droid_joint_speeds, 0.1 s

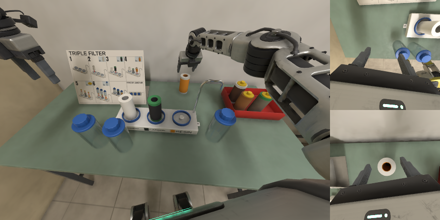R joints 93 22 -108 37 -83 59 21, 703 -271 160, 42 -3 -91, -8 -100 0, 82. L joints 110 46 -98 74 -79 100 0, 518 307 292, 0 0 -100, -46 -89 0, 77. Torso joints 418. Base. Head -12 48. Camera 117 -16 490, 66 -14 -74, -21 -98 0

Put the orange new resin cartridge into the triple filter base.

[-0.10, 0.01, -0.02, 0.02, -0.03, -0.10, 0.04, 0.26, 0.00, 0.00, 0.00, 0.00, 0.00, 0.00, 0.00, 0.30, 0.000, 0.000, 0.000, 0.00, 0.00, 0.00]
